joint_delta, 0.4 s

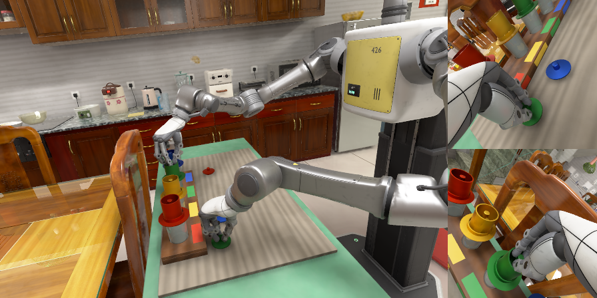R joints 57 27 -42 83 41 -67 25, 796 -65 163, 8 4 -100, 88 47 9, 4, tips 17 38 134, 26 57 135, 7 60 135, -11 46 61. L joints 40 49 -49 101 52 -51 14, 687 200 39, 5 -4 -100, -77 63 -6, 3, tips 17 -40 134, 26 -61 136, 7 -59 135, -11 -44 64. Torso joints 733. Base. Camera 732 712 485, -14 -92 -37, -97 20 -11

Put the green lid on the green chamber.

R500500500500500500500505t499497500i500503500m500503500r500500500 L500500500499500500500497t501490497i499506498m499505497r500499497 B500500500
